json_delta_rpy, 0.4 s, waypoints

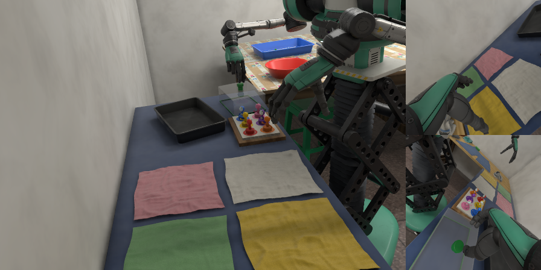R 232 -395 148, 0 -1 -100, 31 95 -1, 51, tips 15 13 125, 24 80 126, 7 80 126, -10 40 66, -22 39 59. L 480 296 276, 0 -2 -100, -87 49 -1, 96, tips 15 12 123, 21 -106 124, 4 -106 125, -13 -107 122, -28 -104 102. Base. Camera 968 875 608, -34 -83 -44, -89 43 -11

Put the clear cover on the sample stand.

{"right": {"position": {"x": -12.1, "y": -23.3, "z": -18.2}, "rotation": {"roll": -0.1, "pitch": 0.6, "yaw": 7.5}, "grip": 0.53, "thumb": {"thumb_x": 0.1, "thumb_y": -0.2, "thumb_z": 0.0}, "index": {"index_x": 0.0, "index_y": -0.7, "index_z": 0.0}, "middle": {"middle_x": 0.0, "middle_y": -0.7, "middle_z": 0.0}, "ring": {"ring_x": 0.0, "ring_y": -0.1, "ring_z": -0.1}, "little": {"little_x": 0.4, "little_y": 0.0, "little_z": -0.6}}, "left": {"position": {"x": 0.0, "y": -0.1, "z": -0.2}}}
